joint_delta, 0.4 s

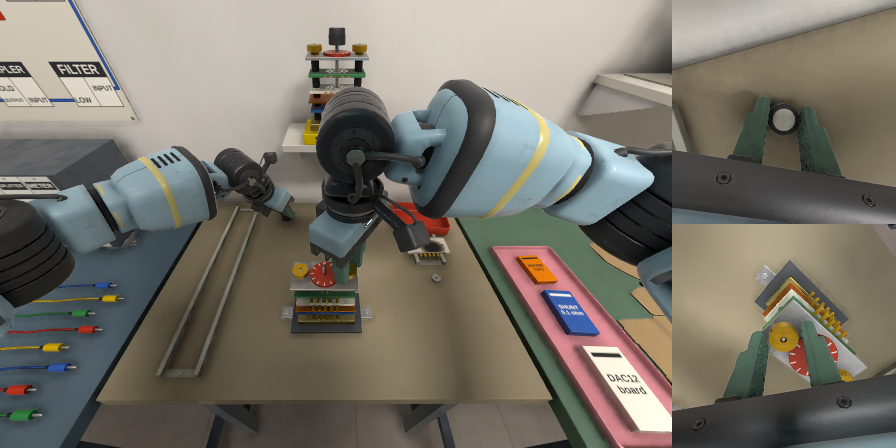R joints 125 17 -80 103 -84 100 -148, 443 -20 145, 1 -1 -100, -82 57 -1, 31. L joints 116 26 -95 67 -98 53 15, 722 138 22, 43 -25 -87, -49 -87 1, 26. Torso joints 351. Base. Head 0 43. Camera 216 0 447, 73 0 -68, 0 -100 0

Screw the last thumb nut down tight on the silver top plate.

R495499506497499505387500 L500500500500500500500474
